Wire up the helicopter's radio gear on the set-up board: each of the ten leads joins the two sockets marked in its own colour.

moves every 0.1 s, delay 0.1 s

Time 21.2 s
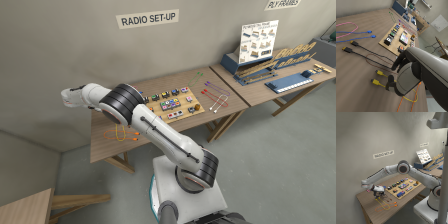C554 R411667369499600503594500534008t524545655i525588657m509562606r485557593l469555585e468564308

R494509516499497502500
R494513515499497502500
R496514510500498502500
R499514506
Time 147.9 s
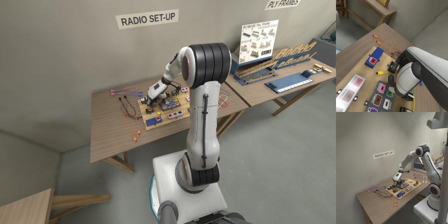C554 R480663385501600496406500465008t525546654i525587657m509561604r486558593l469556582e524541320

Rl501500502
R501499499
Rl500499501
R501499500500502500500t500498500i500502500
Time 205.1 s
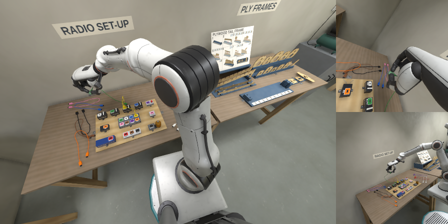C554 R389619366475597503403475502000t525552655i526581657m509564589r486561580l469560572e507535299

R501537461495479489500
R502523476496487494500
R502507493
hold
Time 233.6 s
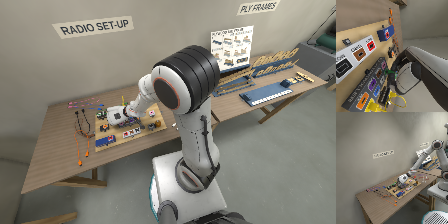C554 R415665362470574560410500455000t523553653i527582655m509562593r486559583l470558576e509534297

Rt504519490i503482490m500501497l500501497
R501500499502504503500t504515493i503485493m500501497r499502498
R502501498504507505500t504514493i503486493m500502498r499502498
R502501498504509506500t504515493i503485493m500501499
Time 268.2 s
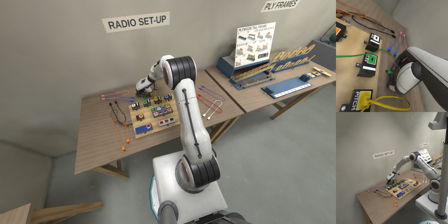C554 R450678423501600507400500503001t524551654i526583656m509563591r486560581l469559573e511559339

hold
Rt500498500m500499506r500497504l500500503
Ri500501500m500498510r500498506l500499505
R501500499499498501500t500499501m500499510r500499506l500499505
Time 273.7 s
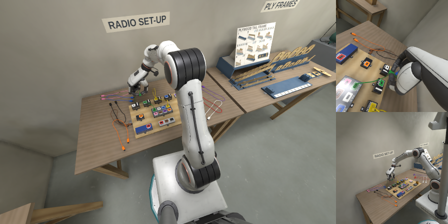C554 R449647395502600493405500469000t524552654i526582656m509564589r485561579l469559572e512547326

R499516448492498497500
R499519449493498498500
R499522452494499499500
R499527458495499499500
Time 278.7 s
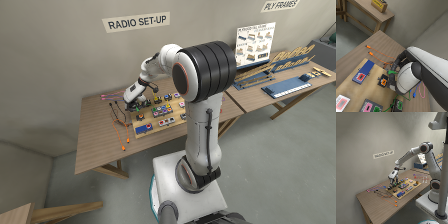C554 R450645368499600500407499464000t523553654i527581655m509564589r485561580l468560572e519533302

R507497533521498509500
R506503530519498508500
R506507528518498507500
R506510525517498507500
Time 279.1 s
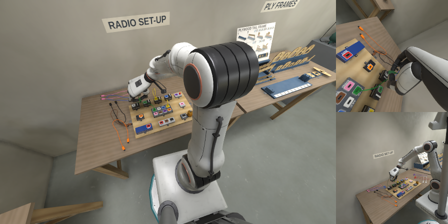C554 R452642384484594531408498460000t523553653i527581655m509564589r485561580l468560572e523531298

R505513522515499506500
R504517519513499506500
R504521516512499505500t503521489
R504526513510499504500
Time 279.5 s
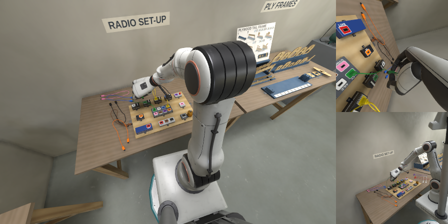C554 R453648397474581552410498457000t523553653i527581655m509564589r485561580l468560572e523533303

R503527508507500503500
R501525504503500501500
R501518501
hold
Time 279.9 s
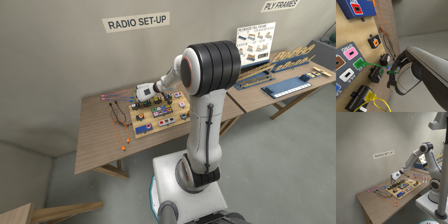C554 R454659401471576558410499457000t523553653i527581655m509564589r485561580l468560572e521536310

hold
hold
hold
Rt502521489
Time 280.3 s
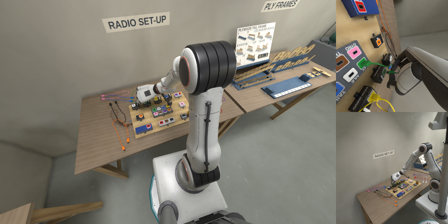C554 R454660401471576558410499457000t523553653i527581655m509564589r485561580l468560572e521536310

R500500499500501501500
R500502500499505505500
R500505501497509509500
R500505501497510509500
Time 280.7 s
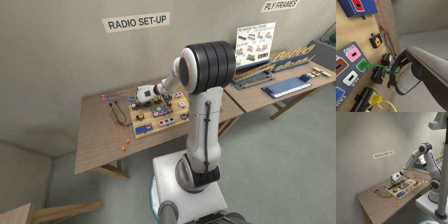C554 R454660401470575559408494462000t522553653i527581655m509564589r485561580l468560572e521536311

R500505501498507506500
R500503500500504503500
R501503499
R501503499
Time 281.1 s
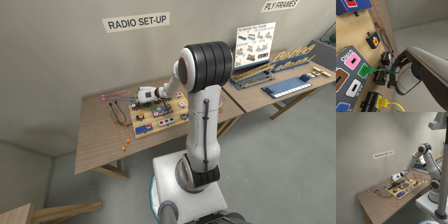C554 R453663402470575560405486471000t522553653i527581655m509564589r485561580l468560572e521537313

R501504500t506522489
hold
hold
hold
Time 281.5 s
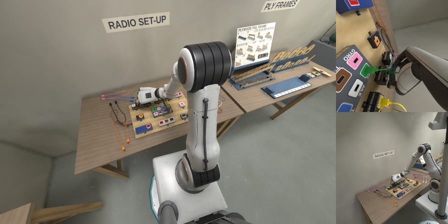C554 R453664402470574560405486471000t522553654i527581655m509564589r485561580l468560572e521538314

R501501498500503501500
R501501498501505502500
R501502498499504501500
R501502499497502499500
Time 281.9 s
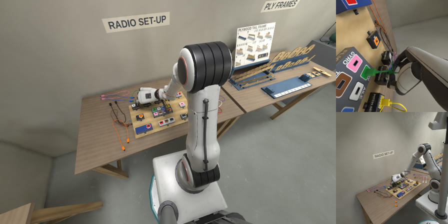C554 R454664402472574561404484476000t522553654i527581655m509564589r485561580l468560572e521538313

R501502499498498502500
R502502498501493505500
R502502498504491503500
R501503498505492499500
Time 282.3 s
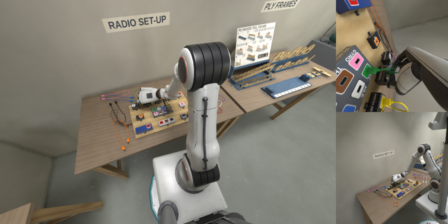C554 R453664402465572560407481468000t523553654i527581656m509564589r485561580l468560572e521539316

R500503498503496495500
R499503498500500494500
R500504499498504498500
R501505499497507502500
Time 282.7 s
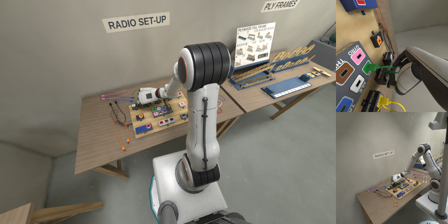C554 R453664402468573560406486468000t523553653i527581656m509564589r485561580l468560572e521538315

R501505499
R501505498500500501500
hold
hold
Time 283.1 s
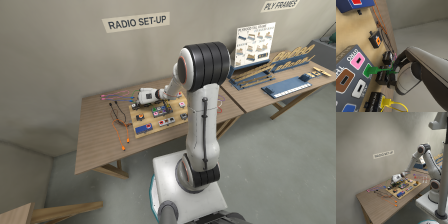C554 R453665402469573561406484471000t522553653i527581656m509564589r485561580l468560572e521538315

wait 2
R501504499500501500500
R501504499500502500500
R501504499500499501500
R501505499500495501500
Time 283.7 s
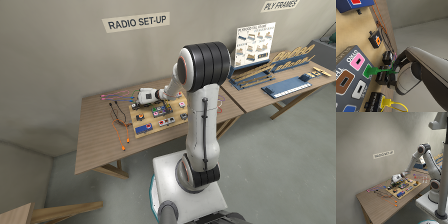C554 R454665402469573561406484471000t522553653i527581656m509564589r485561580l468560572e521538315

R501506499500499500500
R501507499500504500500
R501508499500501501500
R501508499499497501500
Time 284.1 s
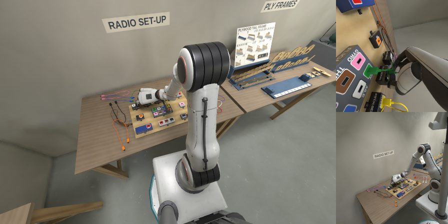C554 R454665403469573561405484471000t521554653i527582656m509564589r485561580l468560572e521539316

R501509500
R501509500500500500500
hold
hold
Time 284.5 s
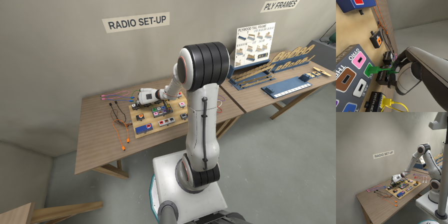C554 R454665402469573561406485470000t521554653i527582656m509564589r485561580l468560572e521539316

R501509500499500501500
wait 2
Rt506519491i503480490m500499502r500500501l501499501
Rt505509496i501489495m500498507r500500504l501498505
Rt504498501i499500500m500498512r501495508l501497509
Rt504494502i500504501m499501511r500498506l501497509
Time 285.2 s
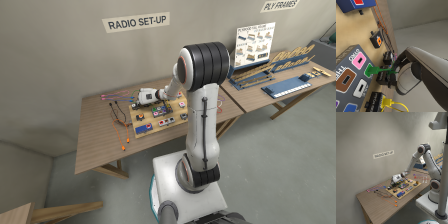C554 R454665402469573561406485471000t521554653i526583656m509562594r485561583l469558575e521539316

Rt505492503i500503501m499500510
Rt506491504i500502500m500499505r500500503l501499503
Rt507490505m500500503r500500503l501500502
Rt507489505m500500502r500500503
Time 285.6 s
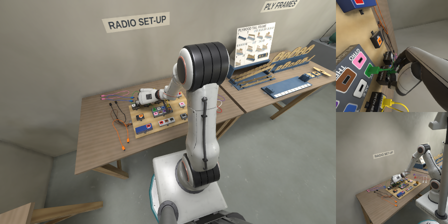C554 R453665402469573561406485470000t520553651i525587657m509562604r486558588l469555583e520539316

R502504499t508488506m500500502r500500503
R502499498t509487506i500499500m500500502
R502494498500499500500t509487506r500499502
R501492498501498496500t508489505r500499502
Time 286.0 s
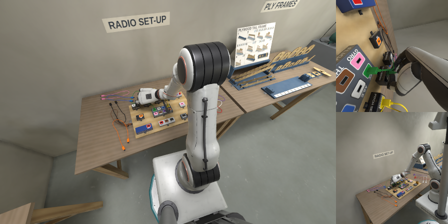C554 R453664402470573561406485471004t523549653i525587657m509561606r486558592l470555584e521538315

R500492499503497492500m500500499
R500491499504497490500t502495502
R501492499503497492500t500496501
R501495499t495505498
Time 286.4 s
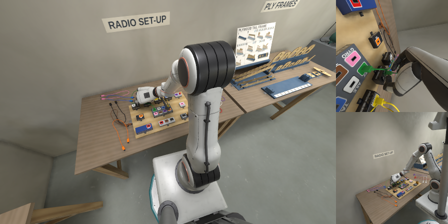C554 R453661401475574562406497467013t531540658i525587657m509562606r486557594l470556584e521536309

Rt494508497
hold
hold
hold
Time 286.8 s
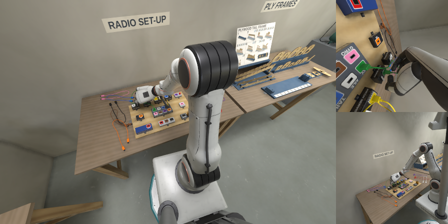C554 R453660401477574563406500465007t525546655i525587657m509562606r486557594l470556584e521535308

hold
R500500499
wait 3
R500500500t499503500i500495500
R498501500
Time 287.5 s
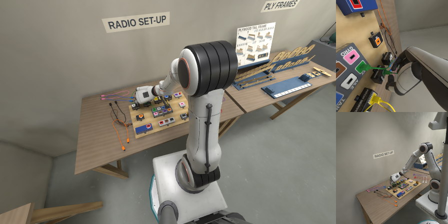C554 R453660401477574563406500465006t525547655i525586657m509562606r486557594l470556584e521535308

Ri500495500
Rt500504500i501495500
Ri501495500
R502500499t500504500i500494500
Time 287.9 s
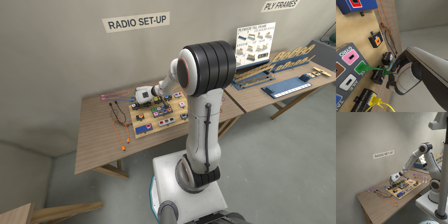C554 R453661402477574563406500465000t524551655i526580657m509561605r486557594l470556584e520536309

R502501499t500500499i500499499
R502502499t502508495i502491494m500500498r500500498l500500499
R502505499t503517490i504483489m500500495r500500496l501500496
R502506499t504524487i505478486r500500496
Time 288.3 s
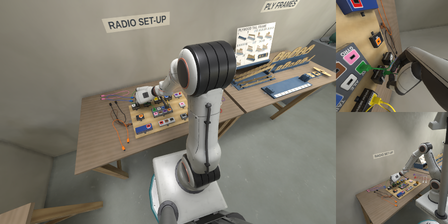C554 R453661402476574563406500465000t524551655i526579657m509561604r486557593l470556584e520536309

R502507498m500500495r500500496l501501496
R502509498m500500495r500500496l501501496
Rr500500496
Rm500500496r500501496l500501497
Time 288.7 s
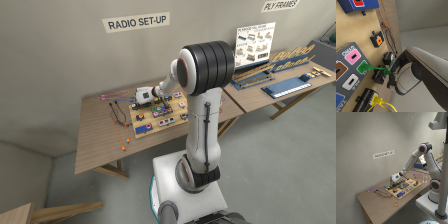C554 R453662402476574563406500465000t523552655i526579656m509562597r486557587l470557578e520536310

R501504498m500500496r500501496l500501497
R502500498
R502499498i505478486m500501496r499501497l500501497
hold
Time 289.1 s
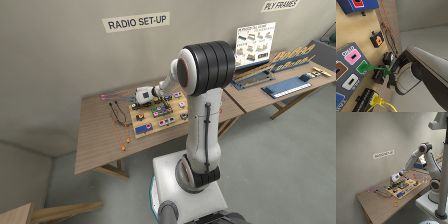C554 R453662402477574563406500465000t523552655i526579657m509562593r486557583l470558575e520536309

R501500498m500501497r499502498l500501498
hold
Rt504522488i504479487m500501499r500502498l500501499
R501499498t504517491i504483490m500501499r500502498
R500499498t503513493i503487493m500501499
Rt502510494i502490494
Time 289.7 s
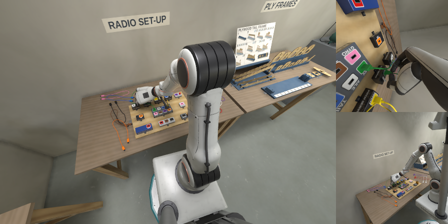C554 R453662401477574563406500465000t523552655i526579657m509564589r486560579l469560572e520536309

Rt502509495i502491495
R501498498t502507496i501493496
R501497498t502507497i501494497
R501497499t501506497
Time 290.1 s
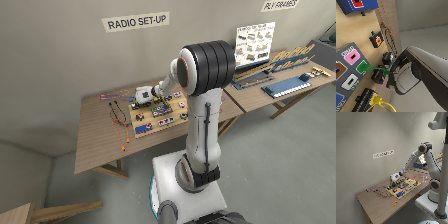C554 R453662401477574563406500465000t524551655i526578657m509564588r486561579l469560572e520536309

Ri501495498
Rt501505497
Ri501496498
Rm500500501
Rt500505498l501500501
R501498499r500500501
Rm500500501l501499501
R501498499
hold
Rm500499501
Rt500504497
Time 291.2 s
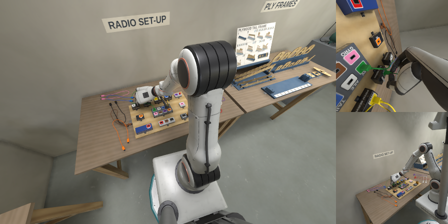C554 R453661401477574563406500465000t524551655i526578657m509563591r486561580l469559573e520535308

Rt500502499i500498499
R501498498t500500501i500500501m500501499
Rt500499500i500501500
Rt500498500i500502500
Rt500497499i499505499m500500502r500499501l500499501
Rt500493499i499509499m500499507r500499502l500499502
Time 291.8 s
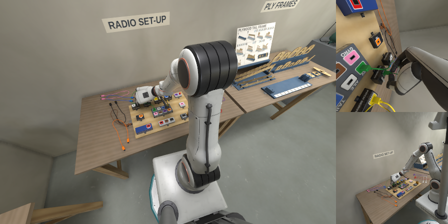C554 R453661401477574563406500465001t524550655i526580657m509564590r486560580l469559573e520535308

Rt500496500m500499508r500498509l501498507
Rt500498500m500500509r500498508l500499506
Rm499499508r500499504l500499503
Rm499500503r500500503l500500502
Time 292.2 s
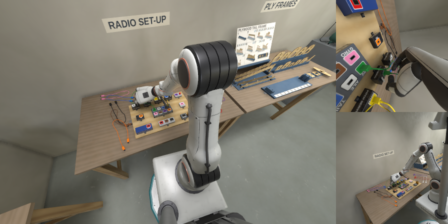C554 R453661401477574563406500465009t524545655i525588656m509563598r486558588l469557579e520535308

Rm500500503r500500503l501500502
R501498498m500500502l501500502
R502497494r500500503l501500502
R504494490m500499502r500499502l500500502
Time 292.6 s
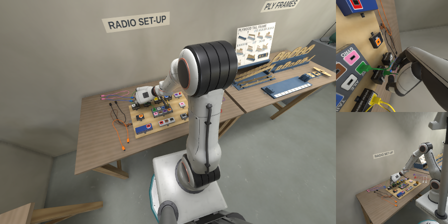C554 R453661401477574563406500465009t524545655i525588656m509562604r486558591l469557581e521535308

R506489486
R507483482m500500501l500499502
R505478483501500501500
R499476489503501503500l501499501
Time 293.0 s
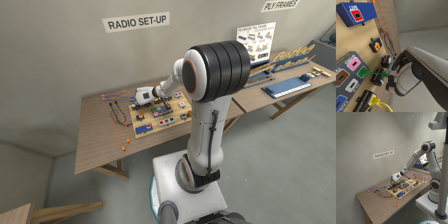C554 R455655394476574563406500465008t524545655i525588656m509561605r486557594l469556584e524531298

R495476495503502507500
R494479497503504512500
R495481499504506514500
R494484501504507514500
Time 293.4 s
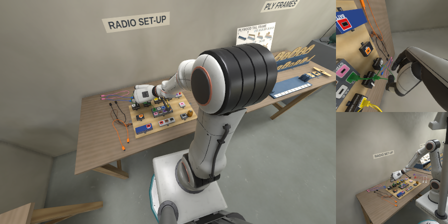C554 R453646392471568567406491468008t524545655i525588656m509562605r486557594l470555585e526530292

R491487502505507513500
R490491504505507512500
R490494505505508510500
R489496507505508509500
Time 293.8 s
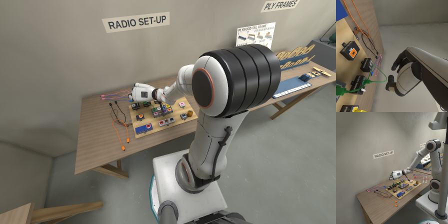C554 R449639394467557575406473479008t524545655i525588656m509562605r486557594l470555585e525530292

R489498506505508508500
R489499507506509506500
R489499507506510505500
R489500506505510504500
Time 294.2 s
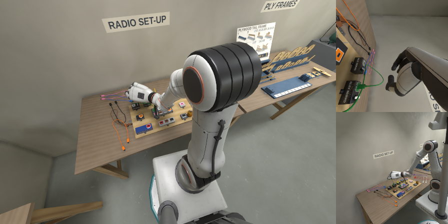C554 R444638397471549582407465488008t524545655i525588656m509562605r486557594l470555585e521531296

R489500506505510502500
R489500506504510501500
R489500507503511501500
R489500507503512501500
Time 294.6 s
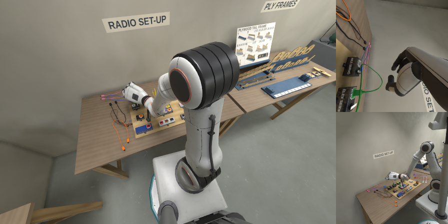C554 R440638401485542589408462503008t524545655i525588656m509562605r486557594l470555585e514533299

R489501507502512500500
R489501507501513500500
R490502508499514500500
R490502508498514501500
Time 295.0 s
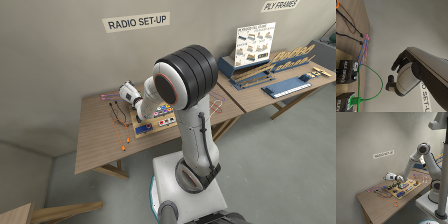C554 R436639405503541591410461520008t524545655i525588656m509562605r486557594l470555585e506536300

R490502508497514502500
R490502508495515502500
R491502509493516503500
R492503509491516505500
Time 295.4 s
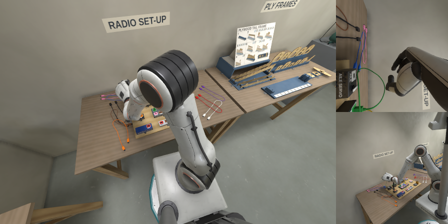C554 R432641409522548585418461543008t524545655i525588656m509562605r486557594l470555585e498539301

R494504510489515507500
R495505510488515509500
R497505510487516510500
R498506510485516512500
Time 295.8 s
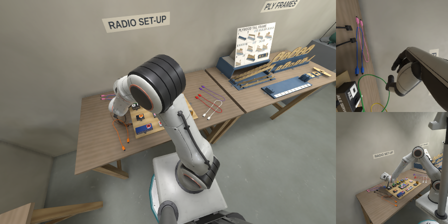C554 R431644412533562571433463564008t524545655i525588656m509562606r486557594l470555585e495541302

R499506510484515514500
R502507509484514515500
R504508509484514517500
R506510509483513518500
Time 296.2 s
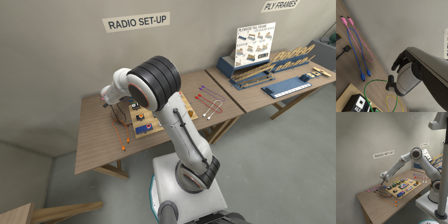C554 R430650415531585542461472587008t524545655i525588656m509562605r486557594l470555585e494543307

R507512509483513519500
R508514508484513519500
R508516508485512519500
R509518508486512518500
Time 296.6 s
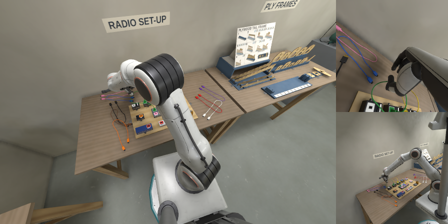C554 R431656417514598517483486597008t524545655i525588656m509562606r486557594l470555585e496544311

R509519508490509513500
R507520507495505505500
R505515504
R503507501
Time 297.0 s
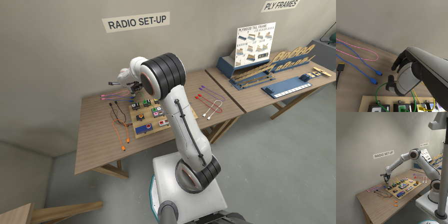C554 R433666420497600500498500600008t524545655i525588656m509562606r486557594l470555585e497548319

R502500500500500500500
hold
hold
hold
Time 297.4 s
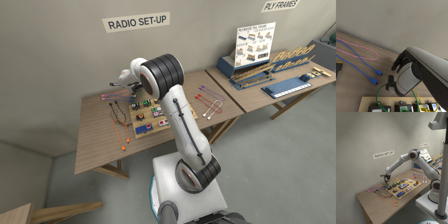C554 R433667421497600500498500600008t524545655i525588656m509562606r486557594l470555585e497548319

R490504498498500500500
R479509497496501500500
R479514498496501500500
R485515498497500500500
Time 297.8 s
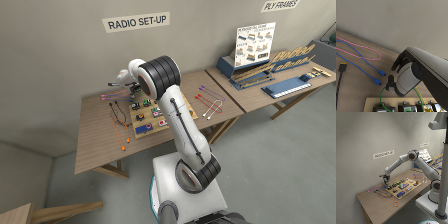C554 R429669420497600497498503600008t524545655i525588656m509562606r486557594l470555585e494551321

R492516499498500500500
R496515499
R499512499
R500509499500500501500
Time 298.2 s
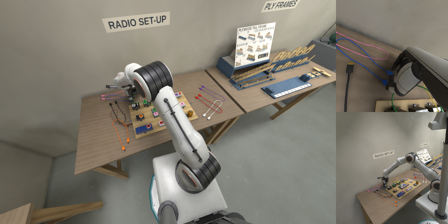C554 R424677419498600493499507600008t524545655i525588656m509562606r486557594l470555585e489557324

R501505499
hold
Rt501498501
Ri499499501
